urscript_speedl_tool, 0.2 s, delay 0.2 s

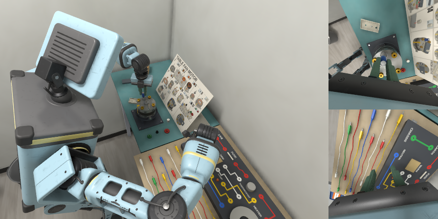R 167 782 389, 0 100 -1, 48 1 87, 42. L -102 769 808, 0 100 0, 99 0 -14, 16. Base. Camera 1794, 2 75 66, 100 -3 0

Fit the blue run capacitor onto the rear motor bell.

speedl(in_tool([0.000, 0.000, 0.000, 0.00, 0.00, 0.00]), a=5) # right
rq_move(158) # right
speedl(in_tool([0.000, 0.000, 0.000, 0.00, 0.00, 0.00]), a=5) # left
rq_move(255) # left
set_base([0.000, 0.000, 0.00])
